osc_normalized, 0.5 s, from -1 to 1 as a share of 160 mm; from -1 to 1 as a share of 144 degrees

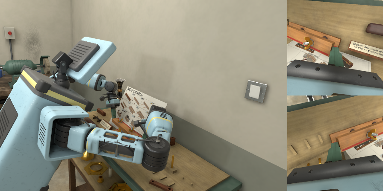R 488 -192 892, -5 38 -93, 8 93 37, 0. L 507 153 893, -9 -38 -92, 3 92 -38, 0. Base. Camera -176 -1003 1487, 59 75 -30, 79 -60 7

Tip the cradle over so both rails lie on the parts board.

[-0.044, 0.023, 0.008, 0.000, -0.012, -0.001, 1.00, -0.049, -0.018, 0.007, -0.001, -0.010, 0.009, 0.99, 0.000, 0.000, 0.000]
